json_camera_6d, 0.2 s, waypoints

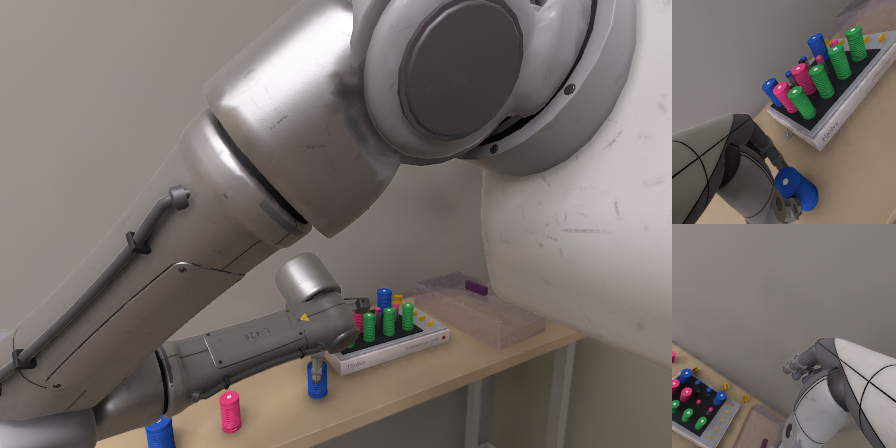R 245 -232 745, 3 98 21, -43 -18 88, 104, tips 9 -10 133, 25 112 135, 7 113 135, -11 113 131. L -37 266 696, 3 98 21, 14 20 -97, 19, tips 14 -25 134, 17 -73 135, 7 -47 79, -11 -43 70. Base. Camera 466, -2 -98 -21
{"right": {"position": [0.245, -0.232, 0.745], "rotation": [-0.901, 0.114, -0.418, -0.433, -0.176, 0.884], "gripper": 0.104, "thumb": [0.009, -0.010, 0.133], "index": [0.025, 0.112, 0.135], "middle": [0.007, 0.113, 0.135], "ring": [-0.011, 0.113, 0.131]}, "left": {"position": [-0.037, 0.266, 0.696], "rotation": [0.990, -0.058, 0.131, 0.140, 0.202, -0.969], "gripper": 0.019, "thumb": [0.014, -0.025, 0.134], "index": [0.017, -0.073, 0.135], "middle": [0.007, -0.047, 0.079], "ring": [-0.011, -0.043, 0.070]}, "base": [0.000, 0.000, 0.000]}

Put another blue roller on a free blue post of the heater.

{"right": {"position": [0.245, -0.232, 0.745], "rotation": [-0.901, 0.114, -0.418, -0.433, -0.177, 0.884], "gripper": 0.104, "thumb": [0.009, -0.010, 0.133], "index": [0.025, 0.112, 0.135], "middle": [0.007, 0.113, 0.135], "ring": [-0.011, 0.113, 0.131]}, "left": {"position": [-0.032, 0.196, 0.697], "rotation": [0.990, -0.058, 0.130, 0.139, 0.202, -0.969], "gripper": 0.003, "thumb": [0.015, -0.038, 0.132], "index": [0.018, -0.061, 0.133], "middle": [0.007, -0.047, 0.073], "ring": [-0.011, -0.043, 0.066]}, "base": [0.000, 0.000, 0.000]}
